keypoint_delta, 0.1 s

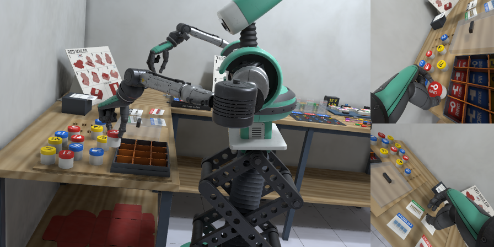R -97 254 1673, -1 100 0, -94 -1 -33, 16, tips 15 31 124, 24 62 125, 6 62 125, -10 40 66, -22 39 59. L -178 377 1106, -1 100 1, 74 1 -68, 25, tips 15 -19 125, 15 -73 126, 6 -44 63, -10 -41 57, -22 -41 52. Camera 1298, 4 28 96, 99 -13 0

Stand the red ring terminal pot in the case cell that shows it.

R500500500504500502496500499t500501500i500499500m500499500r500500500l500500500 L529506479490500509513501489t501487498i502512498m500500499r499499499l500500500
